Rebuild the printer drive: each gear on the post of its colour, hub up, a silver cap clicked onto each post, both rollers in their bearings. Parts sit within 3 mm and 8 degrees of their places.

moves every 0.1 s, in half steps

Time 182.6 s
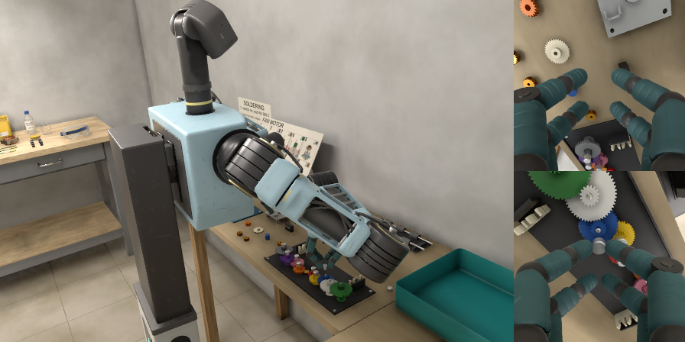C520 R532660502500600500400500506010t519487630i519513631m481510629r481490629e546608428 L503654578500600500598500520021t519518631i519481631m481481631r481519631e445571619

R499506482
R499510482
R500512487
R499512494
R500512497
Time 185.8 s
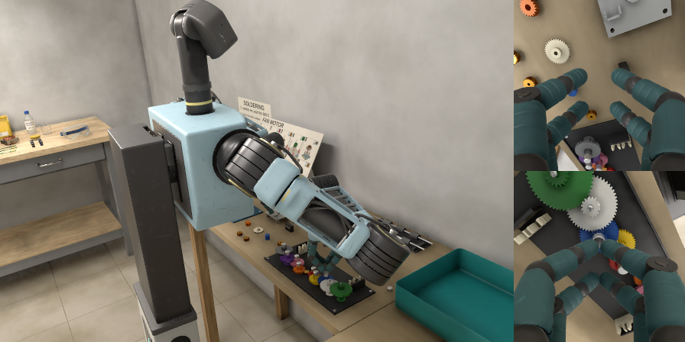C520 R532661500500600500400500506001t519492631i519509631m481507631r481493631e546608425 L503654578500600500598500520021t519518631i519481631m481481631r481519631e445571619

Rt500504500i500496500
R500508497t500503499i500494498m500493497r500507497
R500518497t500513493i500479489m500478488r500522488
R498524499t500509495i500486493m500484492r500516492
R498530499i500485493m500484492r500516492
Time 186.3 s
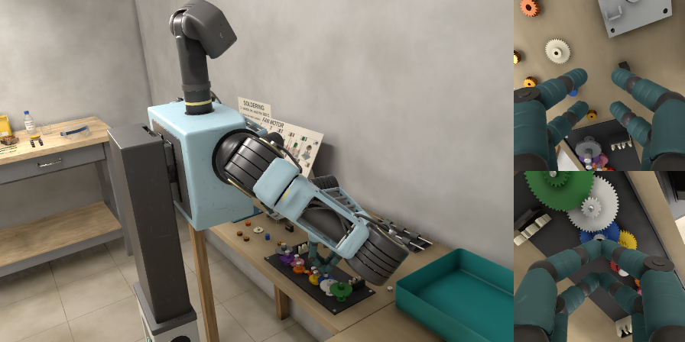C520 R533662500500600499400500506000t519496629i519507631m481505631r481495631e546608425 L503654578500600500598500520021t519518631i519481631m481481631r481519631e445570619

R498530499t500518490i500470480m500469479r500531479
Rt500527482i500459465m500458463r500542463
Rt500527482
hold
hold
R501508498t500523485i500463470m500463468r500538468
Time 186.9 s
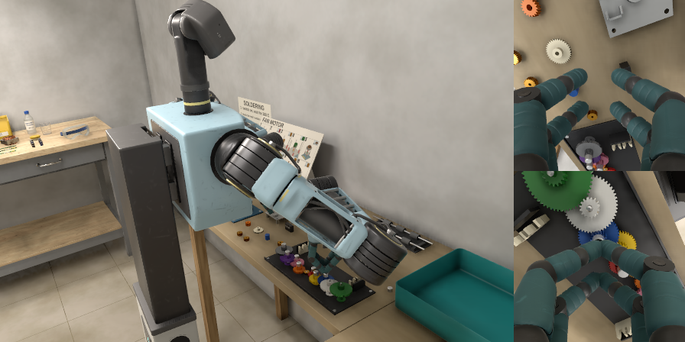C520 R532663500500600498400501506000t519497628i519506630m481504631r481495631e546608426 L502654578500600500598500520021t519518631i519481631m481481631r481519631e445571619

R502492497t500509495i500480487m500480486r500521486
R509472495504496501500t500492502i500503499m500504498r500496498e510480490
R519456492503490500500t500485503i500513501m500514500r500486500
R538462487503478500500
R558486482501466498500
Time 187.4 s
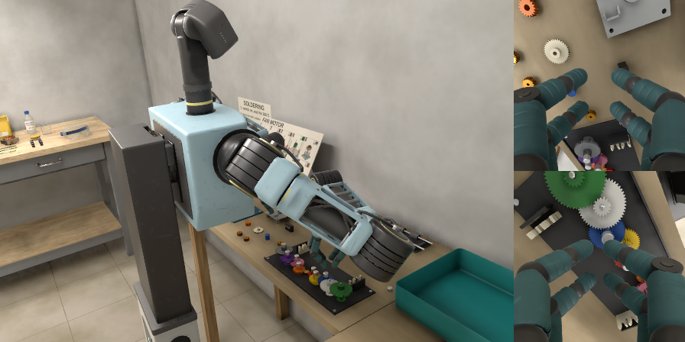C520 R536658500500600499400500501013t519485631i519514630m481514630r481486631e548605424 L503654578500600500598500520021t519518631i519481631m481481631r481519631e445571619

R576506478500458500500
R583516476500456500500
R585518476500456500500
R584518477501454498500
R584518477501454498500
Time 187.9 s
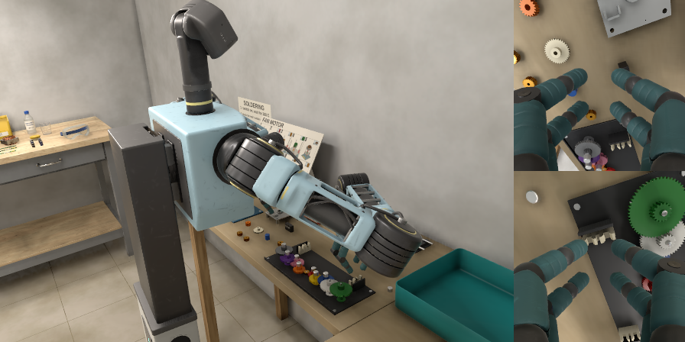C520 R551660496500600499404499473021t519482631i519519631m481519631r481481631e549599419 L503654578500600500598500520021t519518631i519481631m481481631r481519631e445571619

R583518476501454498500
R579518478501456498500
R570520479501460498500
R551526484501470498500
R531530489
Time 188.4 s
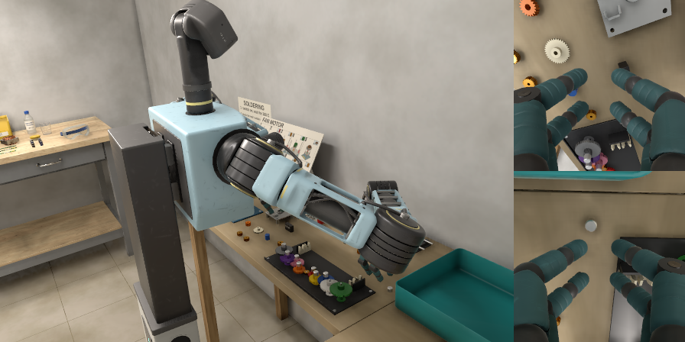C520 R568665491500600500418500443021t519482631i519519631m481519631r481481631e550596418 L503654578500600500598500520021t519518631i519481631m481481631r481519631e445571619

R515522494498492499500
R504512498
hold
hold
hold
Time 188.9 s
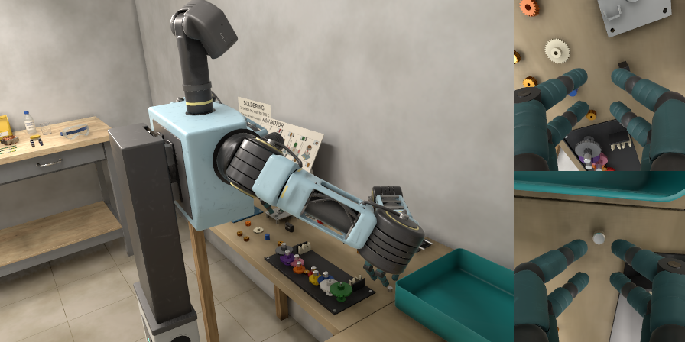C520 R570668491500600499420500440021t519482631i519519631m481519631r481481631e550597419 L503654578500600500598500520021t519518631i519481631m481481631r481519631e445571619

hold
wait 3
R497514500
R497528500
R498536499
R498532499
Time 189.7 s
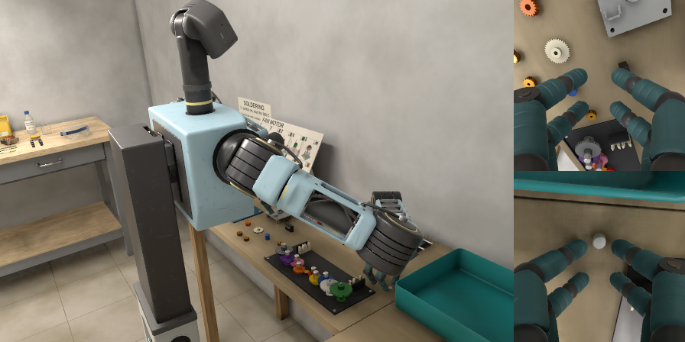C520 R570672491500600499420500440021t519482631i519519631m481519631r481481631e549599419 L503654578500600500598500520021t519518631i519481631m481481631r481519631e445571619

R498520499
R498510499
hold
Rt500505500i500495500m500495500r500505500
hold
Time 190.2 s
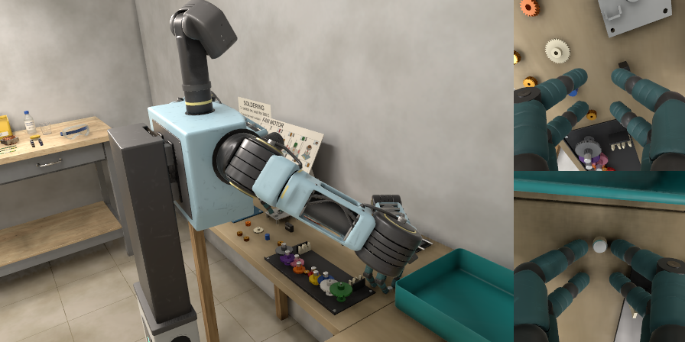C520 R570673491500600500420500440018t519483631i519517631m481517631r481483631e549599420 L503654578500600500598500520021t519518631i519481631m481481631r481519631e445571619

Ri500495500
Rt500503499i500496499m500497499r500503499
Rt500505498i500495498m500495498r500505498
R495502496502500501500
Rm500497499
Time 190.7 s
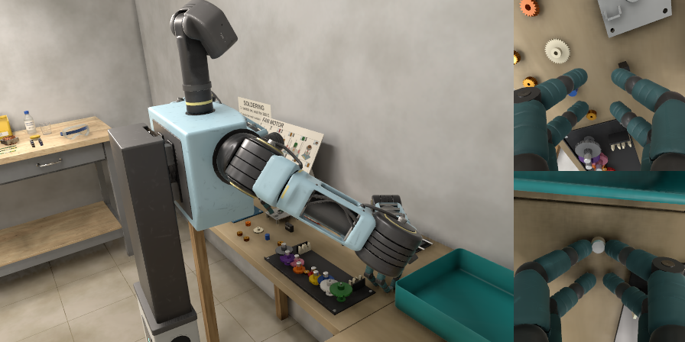C520 R570674491501600500420500440010t519486630i519513630m481511630r481489630e549599420 L503654578500600500598500520021t519518631i519481631m481481631r481519631e445571619

hold
hold
R498486499
R497468498
R494438498
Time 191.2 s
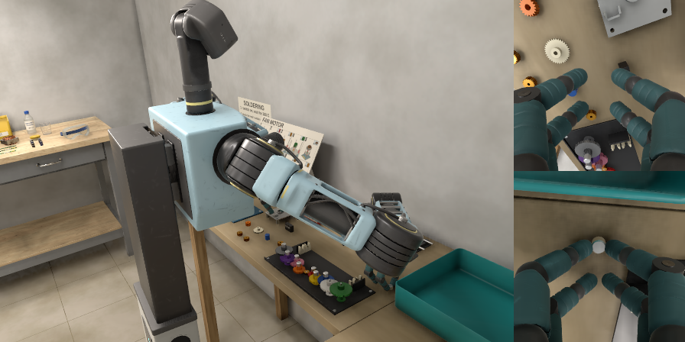C520 R570671491500600500420500440010t519487630i519513630m481510629r481490629e549599419 L503654578500600500598500520021t519518631i519481631m481481631r481519631e445571619

R483422499500496500500
R453428498500484500500
R420450498499472502500
R393470497499462502500
R378482496499458502500
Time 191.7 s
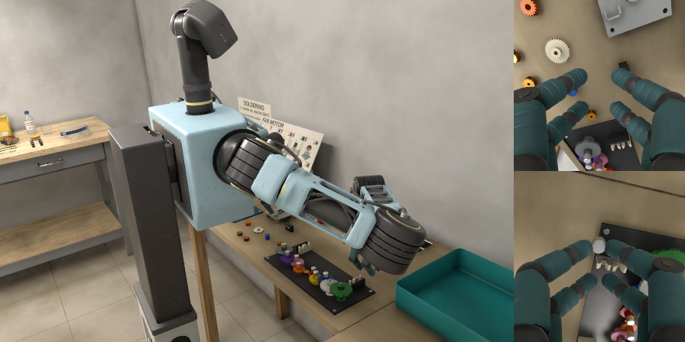C520 R557659491500600500430500429010t519487630i519513630m481510629r481490629e549595415 L503654578500600500598500520021t519518631i519481631m481481631r481519631e445571619

R373488496500456500500
R373490496500456500500
R377490497499456502500
R387492498499460502500
R413500497500470503500
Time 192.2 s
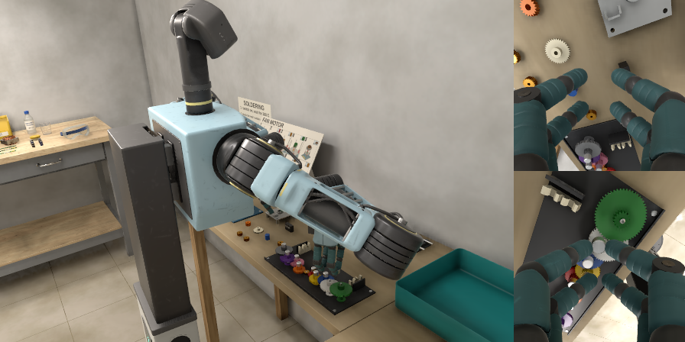C520 R532657490501600500454500411010t519487630i519513630m481510629r481490629e548598415 L503654578500600500598500520021t519518631i519481631m481481631r481519631e445571619

R441510497500480503500
hold
hold
R496502499
hold
hold
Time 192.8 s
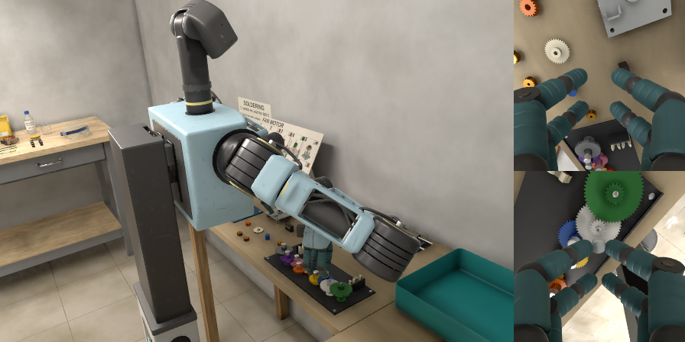C520 R527659490500600500460500408010t519487630i519513630m481510629r481490629e547600417 L503654578500600500598500520021t519518631i519481631m481481631r481519631e445571619

hold
R507502495
R513506493
R513508493
R509510495
R502512497e502496501
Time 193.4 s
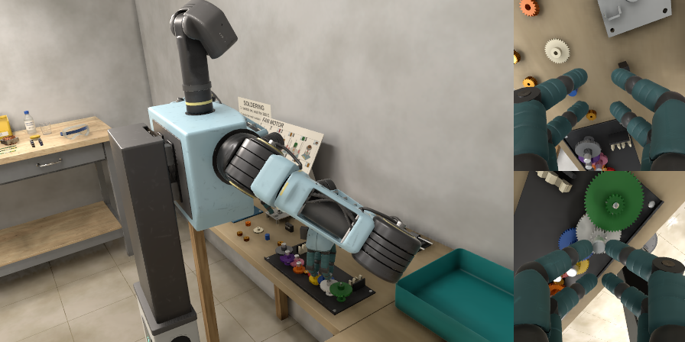C520 R529660489500600500460500408010t519487630i519513630m481510629r481490629e547599415 L503654578500600500598500520021t519518631i519481631m481481631r481519631e445571619

R498514499
R498514499
R498512499
R498510499
hold
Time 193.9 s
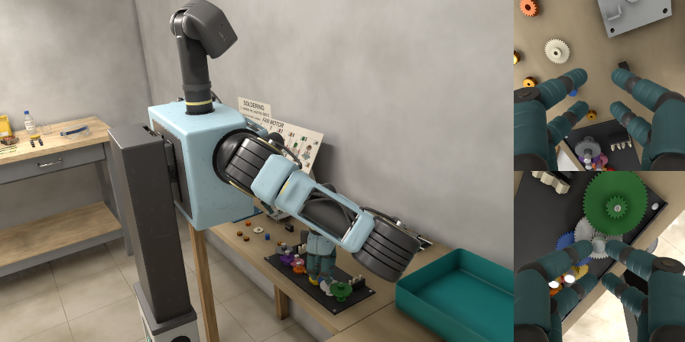C520 R529663489500600500460500408010t519487630i519513630m481510629r481490629e547599415 L503654578500600500598500520021t519518631i519481631m481481631r481519631e445570619

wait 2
Rt500502500
Rt500501500i500499500
Rt500499500i500501500m500501500r500499500
Rt500498500i500502500m500502500r500498500
Ri500502500
Rm500502500r500498500
R498498499t500499500i500501500m500503501r500497501
R498492499t500499500i500502500m500504501r500496501
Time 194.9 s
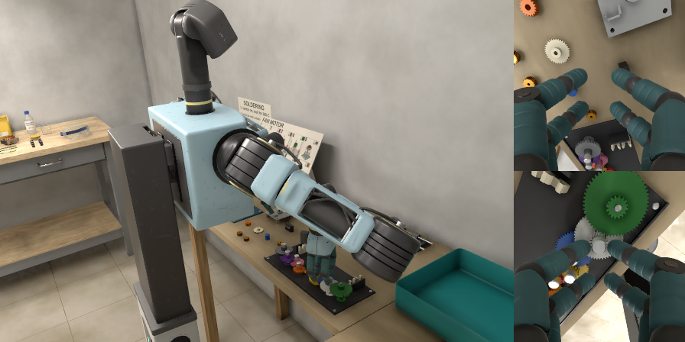C520 R529663489500600500460500408015t519484631i519515630m481513630r481487629e547599416 L503654578500600500598500520021t519518631i519481631m481481631r481519631e445570619

R498484499t500499500m500504501r500496501
R501480498t500499500m500503501r500497501
R501480498m500502501r500498501
R500486497i500501501r500498501
R498492499
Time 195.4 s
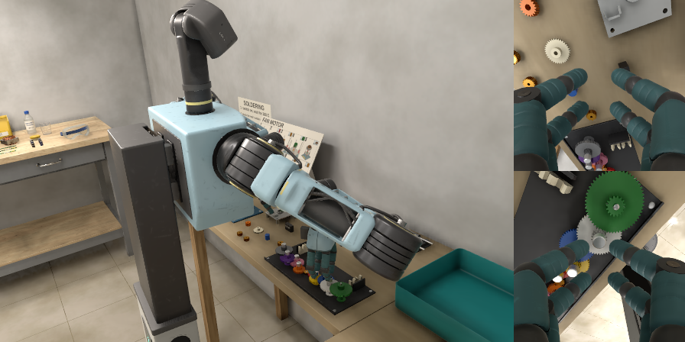C520 R529660489500600500460500408018t519483631i519517631m481517631r481484631e547598415 L503654578500600500598500520021t519518631i519481631m481481631r481519631e445570619

R498496499m500501500
Rt500504500i500495500m500495500r500505500
Rr500505500
Rt500504500i500494500r500505500
Rt500504500i500495500m500495500r500505500
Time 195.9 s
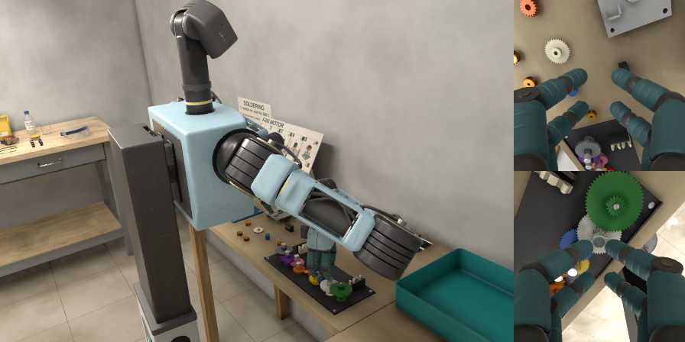C520 R529659489500600500460500408009t519487631i519512631m481512631r481488631e547598415 L503654578500600500598500520021t519518631i519481631m481481631r481519631e445570619

Rt500504500i500495500m500495500r500505500
Rt500504500i500495500m500495500r500505500
Rt500504500i500495500m500495500r500505500
Rt500504500i500495500m500496500r500505500
R498502499t500504500
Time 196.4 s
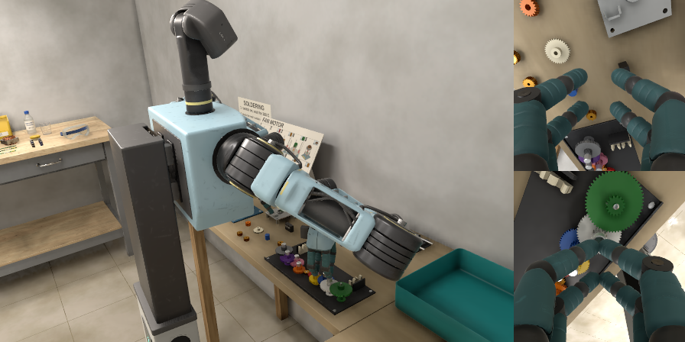C520 R529659489500600500460500408000t519493631i519507632m481507632r481493632e547598415 L503654578500600500598500520021t519518631i519481631m481481631r481519631e445570619

R498510499t500507497i500488494m500488494r500512494
R498518499t500511495i500482491m500482491r500518491
R498524499t500504498i500492496m500492496r500508496
R498528499t500507497i500486494m500486494r500513494
R498528499t500518490i500470481m500471481r500529481
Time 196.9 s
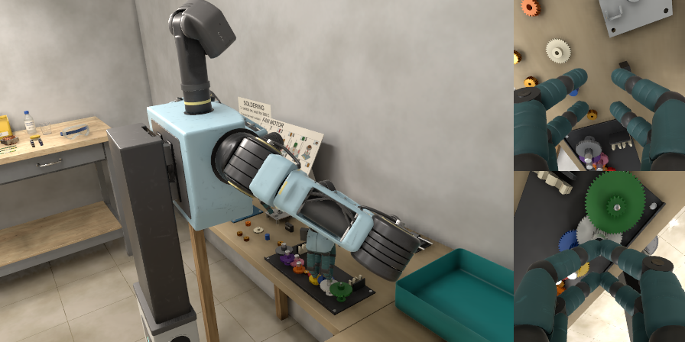C520 R529661489501600500460500408000t519495630i519506631m481506631r481495631e547599416 L502654578500600500598500520021t519518631i519481631m481481631r481519631e445570619

Rt500526482i500459465m500459465r500540465
Rt500527481i500457463m500459463r500541463
hold
hold
R500506500t500523485i500462469m500463468r500537468
R504488501t500509495i500479487m500480486r500520486
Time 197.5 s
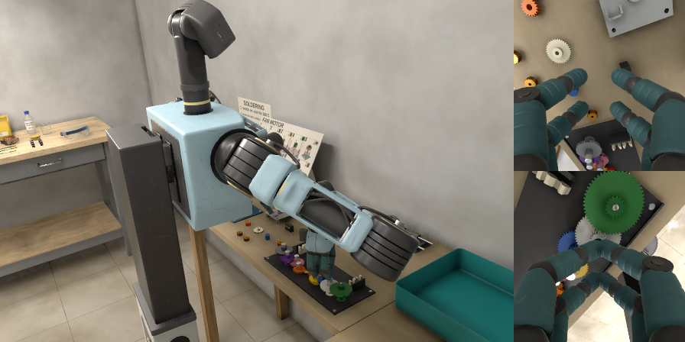C520 R529661489502600499460500408000t519496629i519505630m481505631r481495631e547599416 L502654578500600500598500520021t519518631i519481631m481481631r481519631e445571619

R521470506t500492501i500503498m500504498r500496498
R543456511t500485502i500513500m500514500r500486500
R575466521t500487502i500513501m500513501
R603488528
R624506534
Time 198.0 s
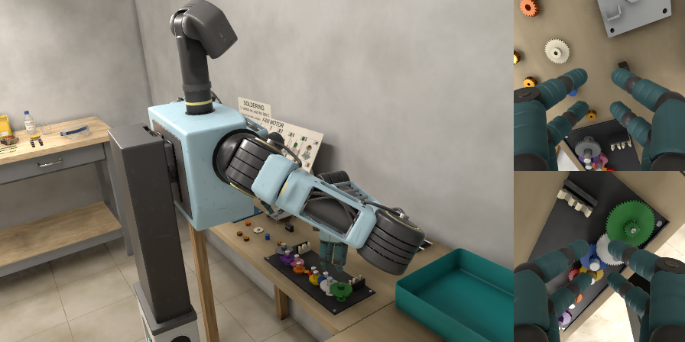C520 R540656492500600500460500408018t519482631i519517631m481517631r481483631e549596417 L503654578500600500598500520021t519518631i519481631m481481631r481519631e445570619

R634514537
R637516537
R637516537
R637516537
R637516537
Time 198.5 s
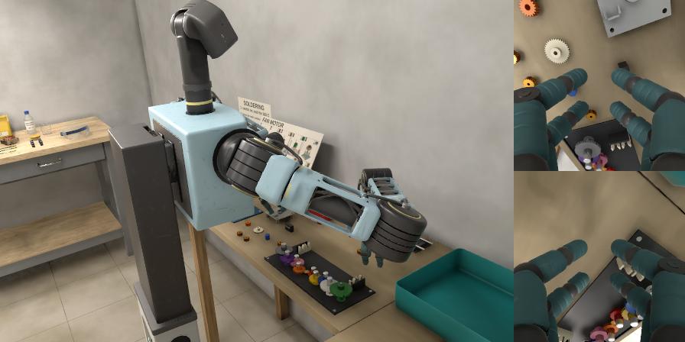C520 R565659499499600500460499408021t519482631i519518631m481518631r481481631e553595426 L503654578500600500598500520021t519518631i519481631m481481631r481519631e445570619

R637516537
R634516537
R632516536501500496500
R624518534
R593526525
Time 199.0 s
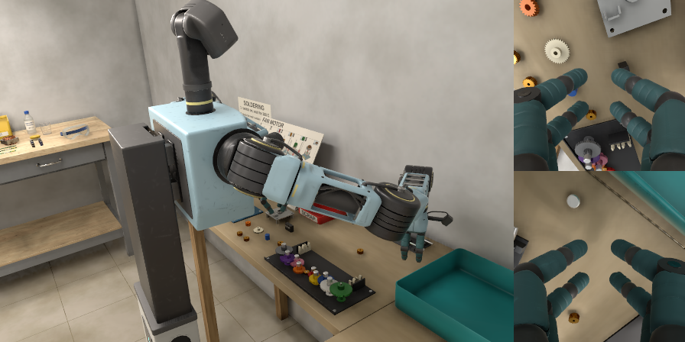C520 R593663507498600500460499408021t519482631i519519631m481518631r481481631e556595444 L503654578500600500598500520021t519518631i519481631m481481631r481519631e445570619

R559530516
R528526507
hold
hold
hold
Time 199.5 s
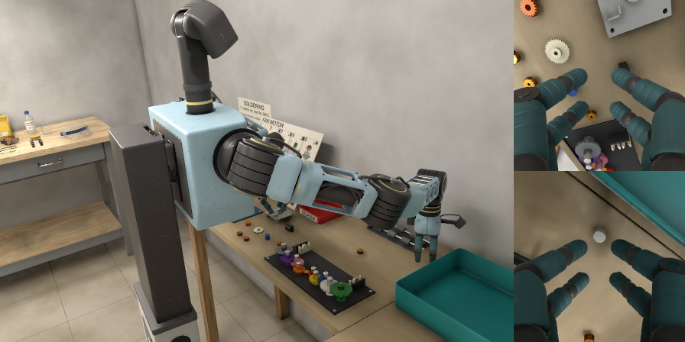C520 R604667510499600500460500408021t519482631i519519631m481518631r481481631e556595453 L503654578500600500598500520021t519518631i519481631m481481631r481519631e445570619

hold
R500514497
R498528496
R497536498
R497532498
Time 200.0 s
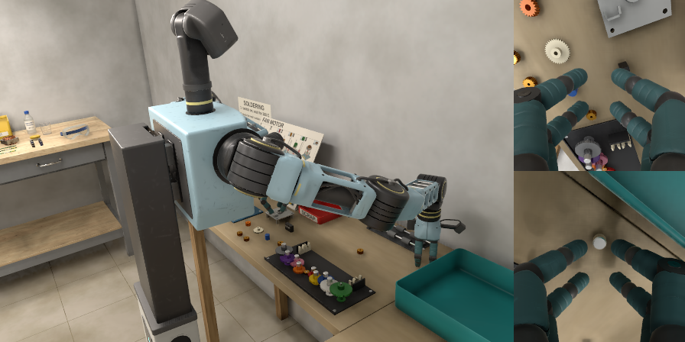C520 R604671510500600500460500408021t519482631i519519631m481518631r481481631e555596454 L503654578500600500598500520021t519518631i519481631m481481631r481519631e445570619

R497522498
hold
hold
Rt500504500i500495500m500495500r500504500
hold
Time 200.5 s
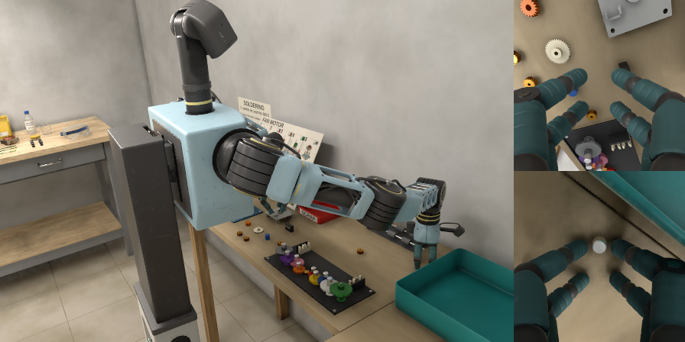C520 R604673510500600500460500408018t519483631i519518631m481517631r481483631e554597455 L503654578500600500598500520021t519518631i519481631m481481631r481519631e445570619

Rt500505500r500504500
Rt500501500i500497500m500498500
R500502500t500503499i500493498m500495498r500505498
hold
Rr500504499
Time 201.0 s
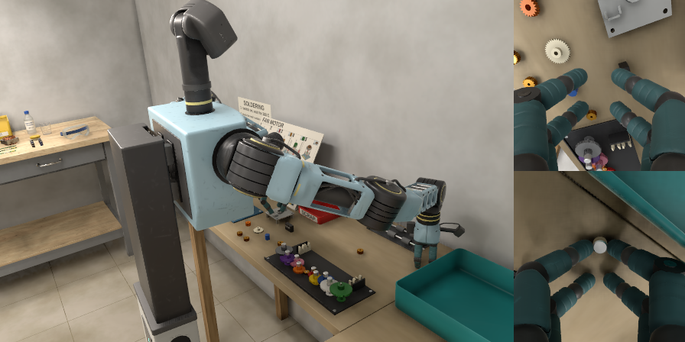C520 R604674510500600500460500408011t519487630i519515631m481512630r481488630e554597456 L503654578500600500598500520021t519518631i519481631m481481631r481519631e445570619

hold
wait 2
R498484499t500502500
R498466499
R498444499
R491434495500498500500
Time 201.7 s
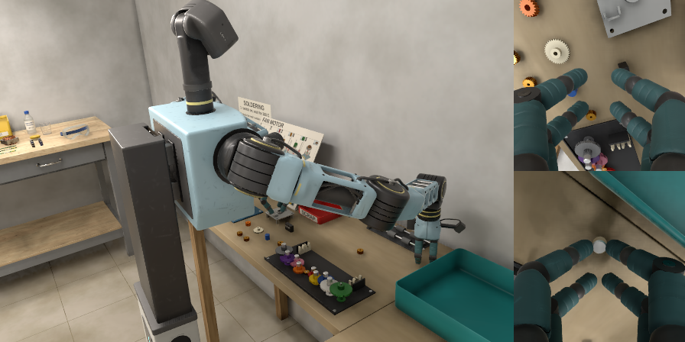C520 R604671510500600500460500408010t519487631i519513630m481510629r481490630e555596453 L503654578500600500598500520021t519518631i519481631m481481631r481519631e445570619

R462442483500492500500
R431454468500484500500
R401472455500476500500
R384480447500472503500
R375486445500470503500
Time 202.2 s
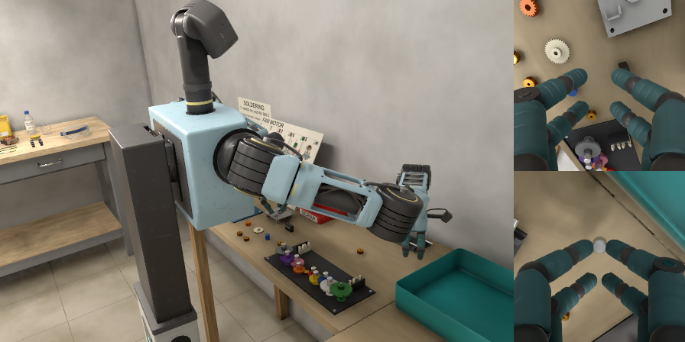C520 R591660504502600500471501404010t519487631i519513630m481510629r481490630e556594436 L503654578500600500598500520021t519518631i519481631m481481631r481519631e445570619

R374488444500470503500
R373490445498470503500
R374490446498468503500
R374490446498468503500
R374490444500468503500t500503499m500499500r500501500
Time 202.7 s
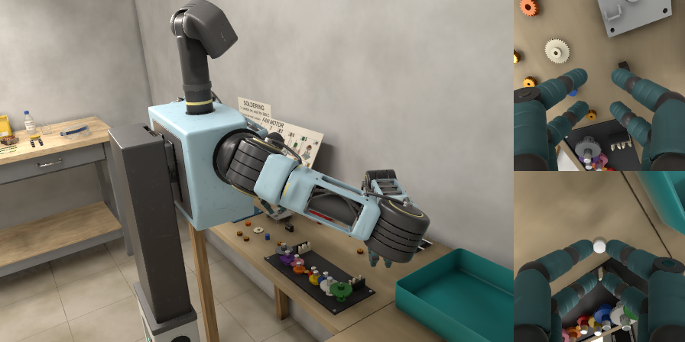C520 R565658494501600500492500400010t519487631i519513630m481510629r481490630e552593419 L503654578500600500598500521021t519518631i519481631m481481631r481519631e445570619

R374490444500470503500
R375488445500470503500
R378488447498472503500
R386492451498472503500
R410500462499478502500
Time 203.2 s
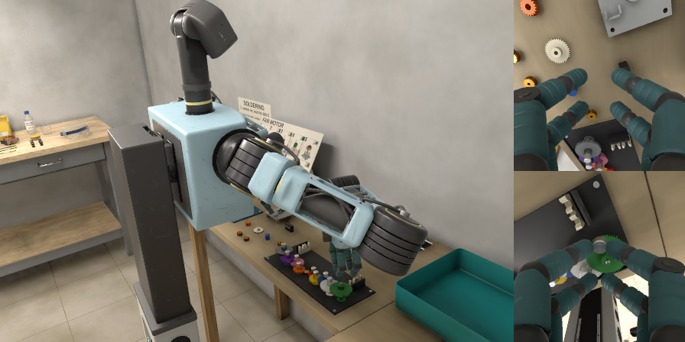C520 R540656483501600500513500401010t519488631i519514631m481509629r481491629e546590407 L503654578500600500598500520021t519518631i519481631m481481631r481519631e445570619

R437510473499484502500
R466510486
hold
R494502498
hold
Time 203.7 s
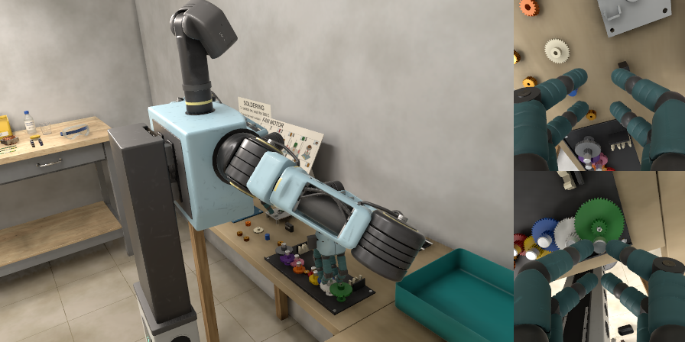C520 R533657479500600500520500402010t519488631i519514631m481509629r481491629e544591405 L503654578500600500598500520021t519518631i519481631m481481631r481519631e445570619

hold
R507502501
R515506504
R515508504
R509512502
R501512498
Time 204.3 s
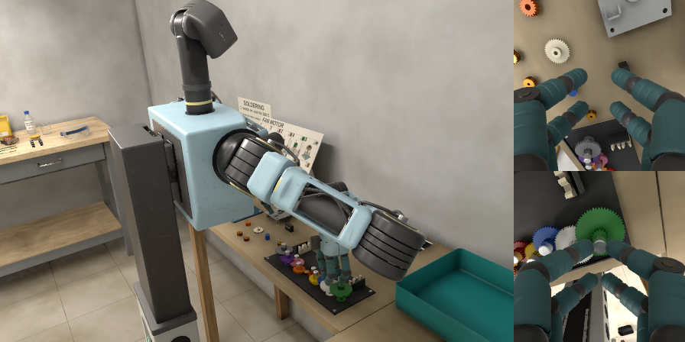C520 R535658480500600500520500402010t519488631i519514631m481509629r481491629e545591405 L503654578500600500598500520021t519518631i519481631m481481631r481519631e445570619

R498514499
R498512499
R498512499
R498510499
hold
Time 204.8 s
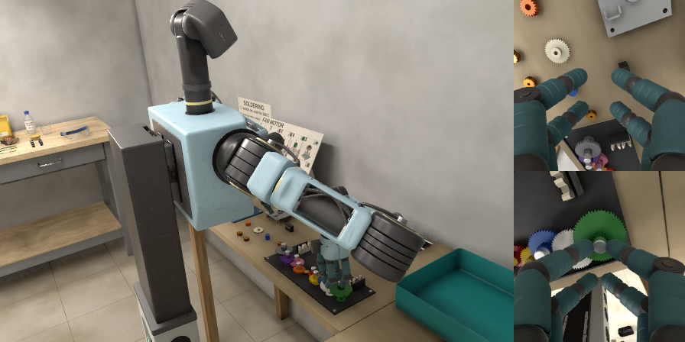C520 R535661480500600500520500402010t519488631i519514631m481509629r481491629e544592406 L503654578500600500598500520021t519518631i519481631m481481631r481519631e445570619

hold
hold
Ri500497500
Rt500501500i500499500
Rt500499500i500501500m500501500r500499500
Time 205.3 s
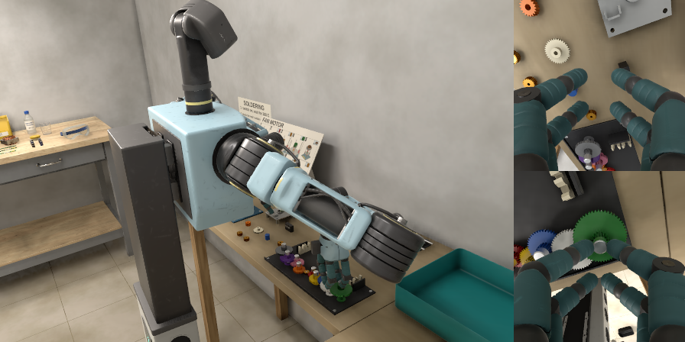C520 R535661480500600500520500402010t519488631i519514631m481509629r481491629e544592406 L503654578500600500598500520021t519518631i519481631m481481631r481519631e445570619

Rt500497500i500503500m500503500r500497500
hold
hold
R498498499t500498500i500500499m500503501r500497501
R498492499i500499500m500504501r500496501e506490499
R498486499i500500501r500496501
